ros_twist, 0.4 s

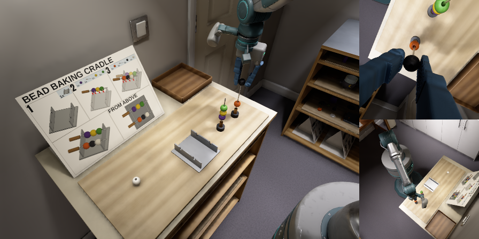R 446 -376 181, 1 0 -100, 100 0 1, 25. Camera 306 313 661, 35 -61 -71, -88 -48 -2

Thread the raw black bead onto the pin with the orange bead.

twist: {linear: {x: 0.000, y: -0.001, z: -0.115}, angular: {x: 0.00, y: 0.00, z: 0.00}}
gripper: {position: 0.024}
